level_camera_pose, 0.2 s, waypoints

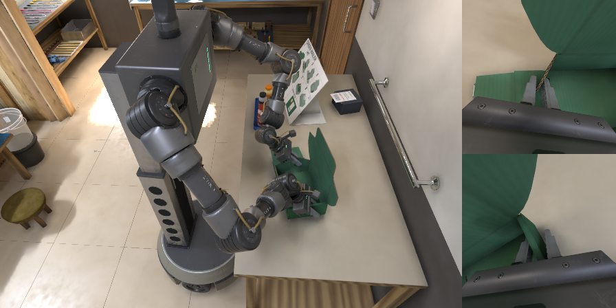R 284 999 603, 65 76 -7, -21 9 -97, 23. L 255 1000 858, 72 68 -14, -18 -2 -98, 13. Base. Camera 1821, -3 74 68, 100 5 0
R571750401565576493479509403023 L564750465572568486482498402013 B500500500

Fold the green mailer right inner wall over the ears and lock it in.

R570750399559579483471501404012 L563750467573568489485500401000
